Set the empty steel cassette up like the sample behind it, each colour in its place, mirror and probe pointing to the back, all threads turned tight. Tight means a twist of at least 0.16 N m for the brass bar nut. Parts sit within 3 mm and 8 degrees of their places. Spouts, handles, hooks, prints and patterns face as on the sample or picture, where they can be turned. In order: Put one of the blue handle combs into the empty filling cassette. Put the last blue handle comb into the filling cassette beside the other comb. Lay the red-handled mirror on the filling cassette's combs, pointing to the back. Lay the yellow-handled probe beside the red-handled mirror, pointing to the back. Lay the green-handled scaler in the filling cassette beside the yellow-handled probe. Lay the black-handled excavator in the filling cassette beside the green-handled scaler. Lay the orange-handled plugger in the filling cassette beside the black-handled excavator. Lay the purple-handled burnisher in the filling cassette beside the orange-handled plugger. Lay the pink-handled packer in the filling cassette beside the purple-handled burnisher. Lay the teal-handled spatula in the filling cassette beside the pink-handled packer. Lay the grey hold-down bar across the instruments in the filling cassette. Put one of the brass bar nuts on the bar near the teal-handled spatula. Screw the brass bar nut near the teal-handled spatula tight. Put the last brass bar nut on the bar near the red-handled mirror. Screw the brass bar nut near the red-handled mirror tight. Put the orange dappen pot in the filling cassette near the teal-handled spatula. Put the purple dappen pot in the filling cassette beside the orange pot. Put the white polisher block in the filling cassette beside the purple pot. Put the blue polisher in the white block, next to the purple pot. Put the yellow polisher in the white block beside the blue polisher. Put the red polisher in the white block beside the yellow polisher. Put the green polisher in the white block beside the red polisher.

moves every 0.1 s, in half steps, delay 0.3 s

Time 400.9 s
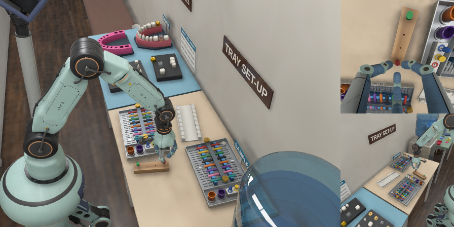C543 R486775484496600496519504598023t500480647i517509646m483510647e432647475

R500524500
R500516500
R500508500
hold
hold
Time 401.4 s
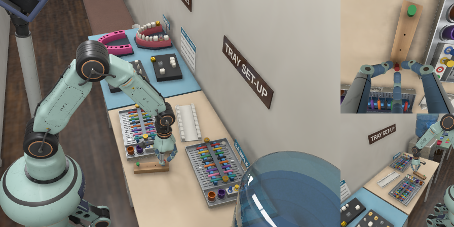C543 R486781485496600496519504598022t500481647i517509646m483510647e435650476

Rt500506500i497498501m505497500
hold
Rt500506499i496498500m505497499
Ri495497500m504498500
Rt500504499i495498498m504497498
Rt500506497i492496496m508495496
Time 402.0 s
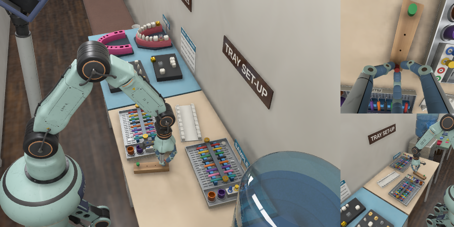C543 R486781485496600496519504598013t500487647i514508647m488507647e436650476

Rt500507497i493496495m508495495
hold
hold
R500490500t500506497
R500480500m508496496
